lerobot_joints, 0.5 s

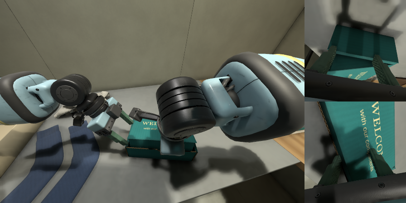R joints 141 18 -91 123 85 -89 12, 420 -13 901, 35 3 -94, 94 5 35, 58. L joints 127 57 -86 124 106 -63 158, 440 127 883, 3 -55 -84, 100 5 1, 76. Torso joints 286. Base. Head 7 39. Camera 232 10 1199, 77 9 -63, 12 -99 0
{"right_j1.pos": 140.6, "right_j2.pos": 17.8, "right_j3.pos": -90.6, "right_j4.pos": 122.6, "right_j5.pos": 85.2, "right_j6.pos": -88.7, "right_j7.pos": 12.0, "right_grip.pos": 53, "left_j1.pos": 127.0, "left_j2.pos": 56.5, "left_j3.pos": -86.4, "left_j4.pos": 124.0, "left_j5.pos": 106.1, "left_j6.pos": -62.6, "left_j7.pos": 157.8, "left_grip.pos": 69, "t1.pos": 286.4, "forward.pos": 0.0, "left.pos": 0.0, "turn_left.pos": 0.0, "pan.pos": 6.8, "tilt.pos": 39.1}

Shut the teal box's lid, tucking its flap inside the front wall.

{"right_j1.pos": 136.8, "right_j2.pos": 18.1, "right_j3.pos": -88.3, "right_j4.pos": 114.4, "right_j5.pos": 98.1, "right_j6.pos": -89.7, "right_j7.pos": 3.5, "right_grip.pos": 64, "left_j1.pos": 126.1, "left_j2.pos": 55.4, "left_j3.pos": -88.1, "left_j4.pos": 124.1, "left_j5.pos": 103.3, "left_j6.pos": -62.5, "left_j7.pos": 158.7, "left_grip.pos": 69, "t1.pos": 286.3, "forward.pos": -0.1, "left.pos": -0.1, "turn_left.pos": 0.0, "pan.pos": 6.9, "tilt.pos": 39.1}
